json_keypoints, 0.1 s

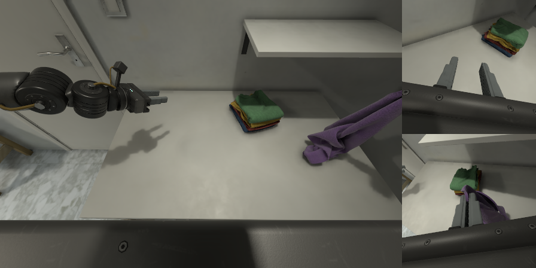R 387 -538 372, 70 53 -49, 53 -83 -14, 3. L 537 149 227, 62 -63 -47, -71 -70 0, 39. Base. Head 0 54. Camera 123 0 573, 58 0 -81, 0 -100 0
{"right": {"points": [303.2, -601.5, 430.5, 380.6, -528.9, 373.4, 392.7, -547.9, 370.3]}, "left": {"points": [462.6, 224.0, 283.0, 516.0, 127.6, 227.1, 558.2, 169.4, 226.8]}, "base": [0.0, 0.0, 0.000], "head": [0.000, 0.951]}

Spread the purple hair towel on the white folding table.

{"right": {"points": [305.1, -585.2, 459.9, 380.0, -504.4, 411.1, 393.9, -521.9, 408.6]}, "left": {"points": [462.4, 224.1, 283.1, 515.8, 127.7, 227.2, 558.1, 169.5, 226.9]}, "head": [-0.001, 0.949]}
